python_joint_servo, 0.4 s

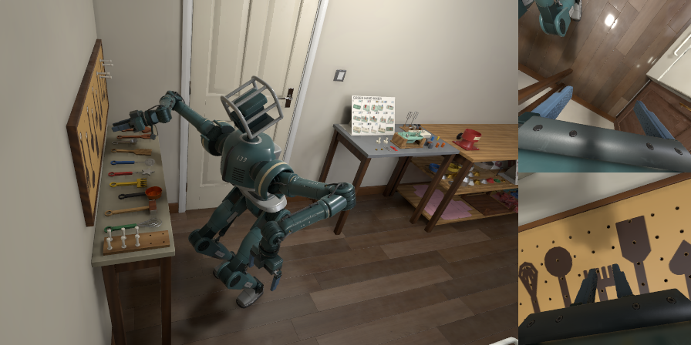R joints 136 65 -110 126 48 -88 81, 501 -346 300, 85 -41 -32, 44 90 0, 28. L joints 19 114 -27 114 109 -76 12, 317 471 57, 0 0 -100, 0 100 0, 110. Torso joints 240. Base. Camera 907 923 961, -61 -58 -54, -75 64 15
right.servo_j([2.379, 1.143, -1.913, 2.191, 0.833, -1.531, 1.409])
right.gripper.move(0.028)
left.servo_j([0.335, 1.995, -0.469, 1.998, 1.899, -1.321, 0.217])
left.gripper.move(0.110)
torso.move(0.240)
base.move(0.000, 0.000, 0.000)

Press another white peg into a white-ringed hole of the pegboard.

right.servo_j([2.257, 0.763, -1.879, 1.983, 1.128, -1.586, 1.599])
left.servo_j([0.337, 1.996, -0.466, 1.996, 1.903, -1.325, 0.215])
torso.move(0.238)
